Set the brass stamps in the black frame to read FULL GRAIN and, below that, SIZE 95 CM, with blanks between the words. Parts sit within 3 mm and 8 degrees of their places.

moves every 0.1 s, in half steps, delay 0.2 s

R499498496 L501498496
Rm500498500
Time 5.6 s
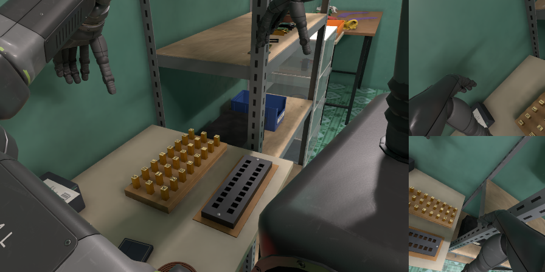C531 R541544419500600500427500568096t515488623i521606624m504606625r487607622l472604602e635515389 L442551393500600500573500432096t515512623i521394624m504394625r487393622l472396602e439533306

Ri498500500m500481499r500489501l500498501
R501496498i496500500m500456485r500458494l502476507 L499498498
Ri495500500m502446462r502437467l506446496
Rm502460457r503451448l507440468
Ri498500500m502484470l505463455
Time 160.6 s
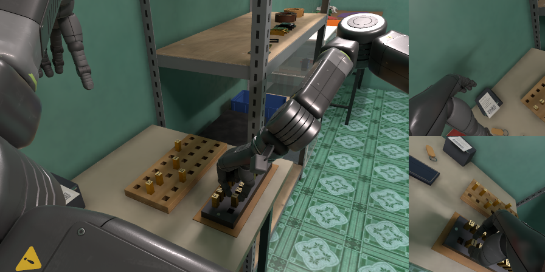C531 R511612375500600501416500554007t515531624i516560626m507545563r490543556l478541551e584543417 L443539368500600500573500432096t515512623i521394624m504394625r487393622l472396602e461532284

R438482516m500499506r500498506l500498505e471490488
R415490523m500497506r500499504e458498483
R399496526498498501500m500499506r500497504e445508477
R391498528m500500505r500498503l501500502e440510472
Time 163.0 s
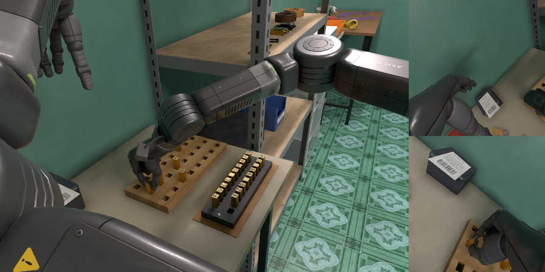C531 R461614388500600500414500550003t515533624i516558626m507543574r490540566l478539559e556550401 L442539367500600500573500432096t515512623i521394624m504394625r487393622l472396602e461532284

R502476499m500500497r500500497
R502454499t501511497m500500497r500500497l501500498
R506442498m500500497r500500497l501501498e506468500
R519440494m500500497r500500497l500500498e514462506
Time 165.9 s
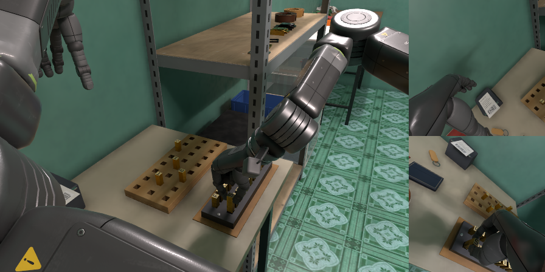C531 R508611370501600501417500555002t515534624i517557625m507545563r490542556l478541551e578540414 L442539368500600500573500432096t515512623i521394624m504394625r487393622l472396602e461532284

hold
R502498499
hold
R502502499
R502510499
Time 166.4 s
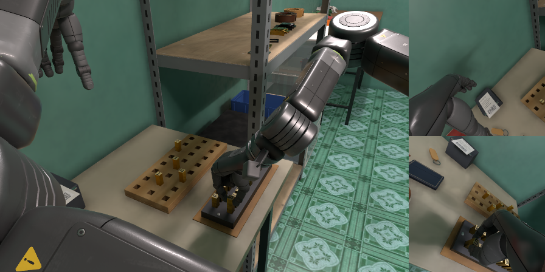C531 R508612370501600501417500555002t515534624i517557625m507545563r490542556l478541551e578541414 L443539368500600500573500432096t515512623i521394624m504394625r487393622l472396602e461532284

R502514499
R502512499
Rt501505499i500495499
Rt500501500i500499500
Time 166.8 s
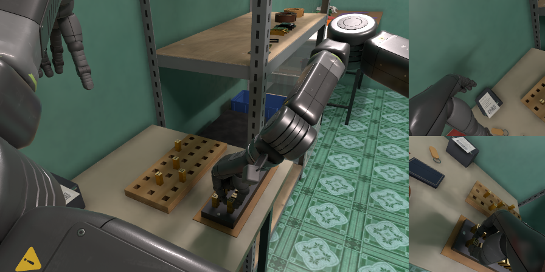C531 R508615370501600501417500555002t515534624i517557625m507545563r490542556l478541551e577543414 L442539368500600500573500432096t515512623i521394624m504394625r487393622l472396602e461532284

Rt500499500i500501500
R501494498t500498500i500501500
R502484499t500498500i500502500
R502466499t500498500e505474496
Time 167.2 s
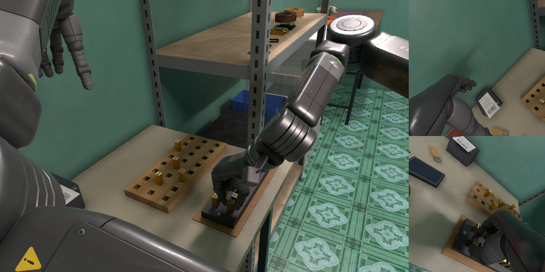C531 R508615370501600501417500555005t515532624i516559625m507545563r490542556l478541551e577543414 L443539368500600500573500432096t515512623i521394624m504394625r487393622l472396602e461532284

R502450499i500502500m500500501r500500501
R501440498i499503500m500498503r500500503l500500503
R507448504t500496500i499506500m500497505r500499503l500499503
R517462516t500491500i499511500m500499506r500498507l501498506
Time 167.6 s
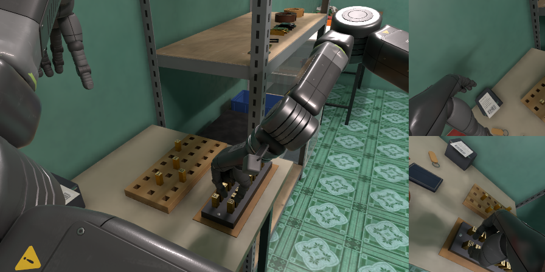C531 R508608370501600501417500555008t515530624i516561625m507545564r490542557l478541551e578539414 L443538368500600500573500432096t515512623i521394624m504394625r487393622l472396602e461532284

R532470530t500486500i499515500
R547468545500498500500t500483500i500517500m500500503l500500503
R559460558t500482500i500518500m499501504r500500502l500500502e603486524 Le500500500
R569454565498496501500t500482500i500518500r500500502e621488521 Le499500502
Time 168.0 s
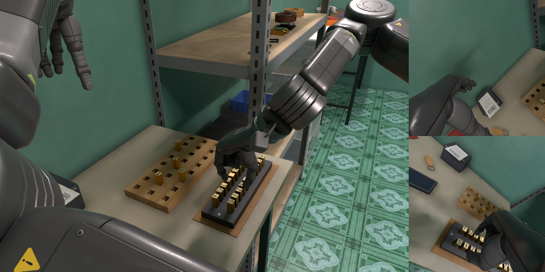C531 R512600374501600501417500555025t515519624i515575625m507543570r490540564l479539558e584535416 L442539368500600500573500432096t515512623i521394624m504394625r487393622l472396602e461532284

R572452566t500483500i500514500m500501503e629496514
R573454570t500484498i500515498e626506504
R569450569500498500500t500489498i500511498l500500501e624510497
R570452569500496500500e620522489
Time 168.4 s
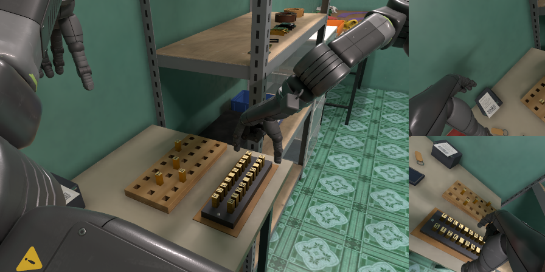C531 R526592387501600500415500553059t515496625i515597625m506544574r490540566l479539559e608533420 L443539368500600500573500432096t515512623i521394624m504394625r487393622l472396602e461532284

R567452564500496500500e606524483
R561458557500496500500e590520480
R549468544
R532476532
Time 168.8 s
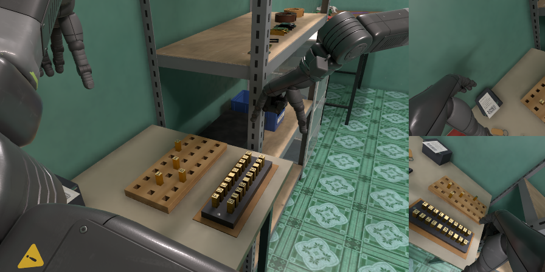C531 R538583400500600500414500552072t515488623i515606624m506544574r490540566l478539560e632537418 L443538368500600500573500432096t515512623i521394624m504394625r487393622l472396602e461532284

R520484517
R509492508
hold
R499498498
